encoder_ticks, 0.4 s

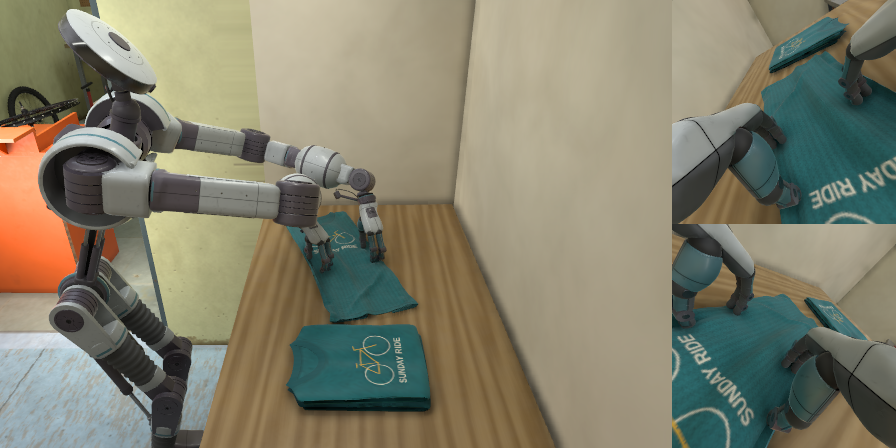R joints 100 2 -111 93 -117 103 -24, 598 122 27, 0 -1 -100, 49 -87 0, 78, tips 21 9 153, 30 107 155, 5 107 155. L joints 82 39 -74 74 99 -56 -53, 786 160 26, -1 0 -100, -25 97 0, 77, tips 21 -9 153, 30 -107 155, 6 -107 154. Torso joints 499. Base. Camera 472 -1373 994, 11 87 -48, 99 -13 -1
3191,2074,782,3106,722,3226,1777,78,21,9,153,30,107,155,5,107,155,2976,2496,1205,2894,3176,1407,1441,77,21,-9,153,30,-107,155,6,-107,154,499,0,0,2048

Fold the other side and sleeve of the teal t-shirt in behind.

3187,2072,779,3099,718,3221,1776,78,21,8,153,30,106,155,5,107,155,2979,2494,1193,2888,3183,1416,1436,79,21,-9,153,30,-108,155,6,-107,154,499,0,0,2048
